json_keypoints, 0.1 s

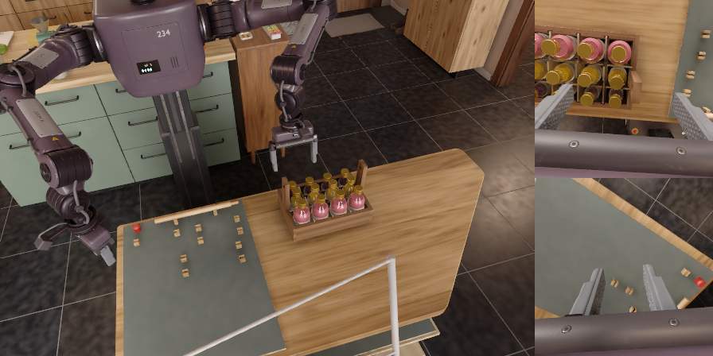R 625 -247 282, 0 0 -100, -82 -57 0, 42. L 473 308 284, 17 0 -99, -3 -100 -1, 110. Base. Camera 1261 20 1070, -68 17 -71, 29 95 -5
{"right": {"points": [624.7, -247.2, 401.9, 650.4, -229.3, 282.0, 599.4, -264.6, 281.8]}, "left": {"points": [452.7, 308.0, 402.5, 470.8, 243.1, 283.8, 475.2, 373.0, 284.7]}, "base": [0.0, 0.0, 0.000]}

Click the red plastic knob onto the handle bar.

{"right": {"points": [625.1, -243.3, 402.3, 650.8, -225.9, 282.2, 599.7, -261.3, 282.3]}, "left": {"points": [453.1, 311.7, 401.3, 471.2, 246.2, 283.0, 475.5, 376.1, 283.2]}, "base": [-3.9, -10.3, -0.029]}
